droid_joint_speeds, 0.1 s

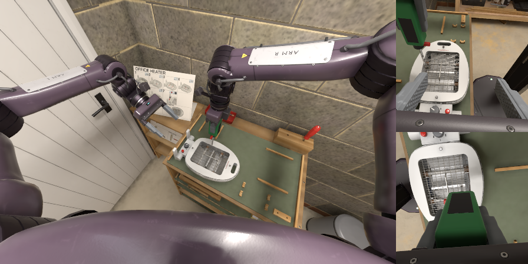R joints 112 13 -116 89 -69 22 100, 502 -34 275, 0 0 -100, 91 -41 0, 42. L joints 91 53 -98 86 -71 55 14, 463 158 309, -35 -74 -57, -91 42 0, 91. Torso joints 930. Base. Head 5 54. Camera 131 9 741, 58 5 -81, 9 -100 0

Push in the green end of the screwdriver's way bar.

[0.00, 0.00, 0.00, -0.01, 0.00, 0.00, -0.01, 0.72, 0.00, -0.01, 0.00, -0.01, 0.00, 0.00, 0.00, 0.17, 0.000, 0.000, 0.000, 0.43, 0.00, 0.00]
